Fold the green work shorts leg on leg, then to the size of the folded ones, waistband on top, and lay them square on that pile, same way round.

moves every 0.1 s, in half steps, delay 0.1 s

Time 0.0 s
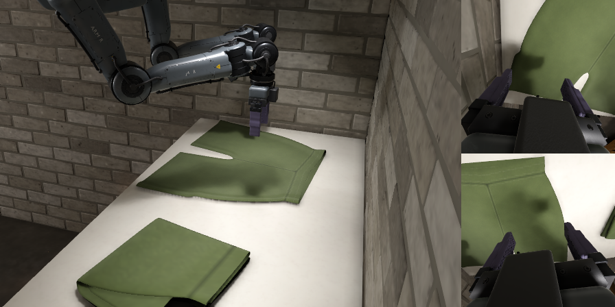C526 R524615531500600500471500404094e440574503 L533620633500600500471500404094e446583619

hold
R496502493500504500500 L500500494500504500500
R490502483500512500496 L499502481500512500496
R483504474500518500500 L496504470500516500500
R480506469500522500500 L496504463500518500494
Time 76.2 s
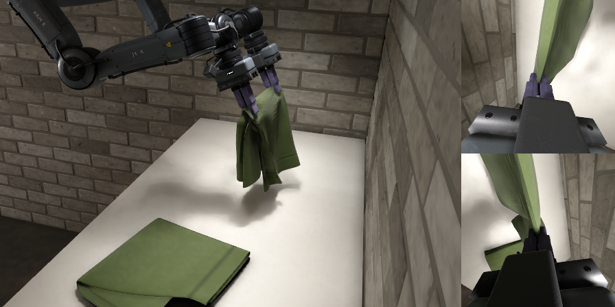C526 R517592500542589482582454465008e414565500 L536592545541589482418545535008e452572615

R509492490 L508492492
hold
hold
R500498500
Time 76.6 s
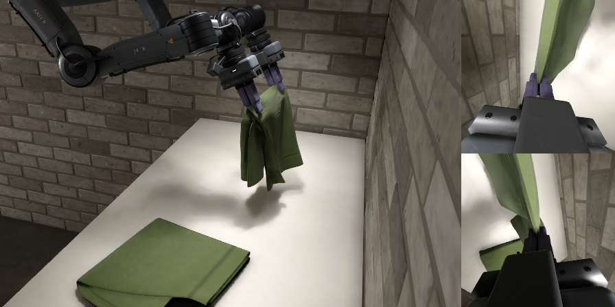C526 R519591498543588481581453465008e415564498 L538591543543589481419546535008e454571614

hold
hold
hold
hold
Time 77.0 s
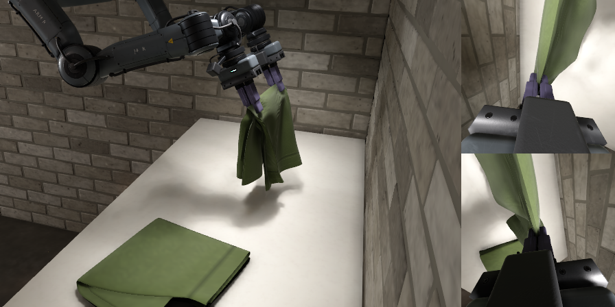C526 R519590498543588481581453465008e415564498 L538590543543589481419546535008e454571614

hold
hold
hold
hold
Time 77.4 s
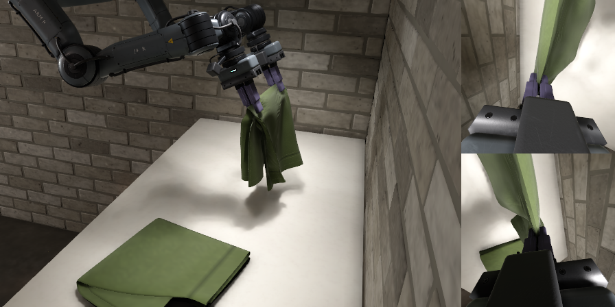C526 R519590498543588481581453465008e415564498 L538590543543589481419546535008e454571614

hold
hold
hold
hold
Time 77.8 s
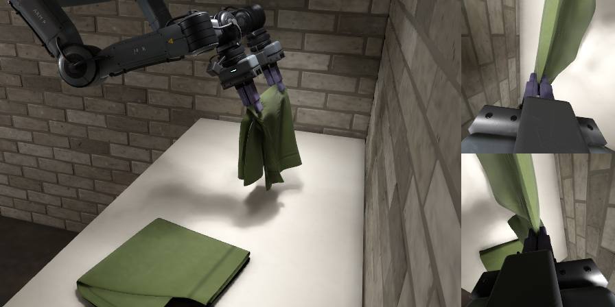C526 R519590498543588481581453465008e415564498 L538590543543589481419546535008e454571614

hold
hold
hold
hold
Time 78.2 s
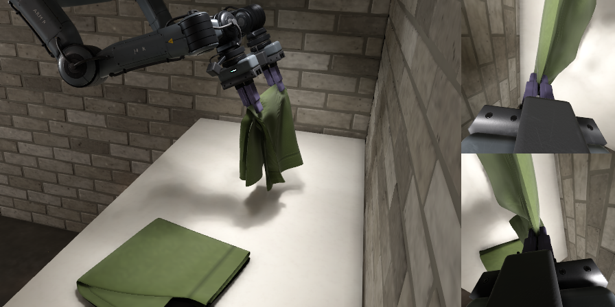C526 R519590498543588481581453465008e415564498 L538590543543589481419546535008e454571614

hold
hold
hold
hold
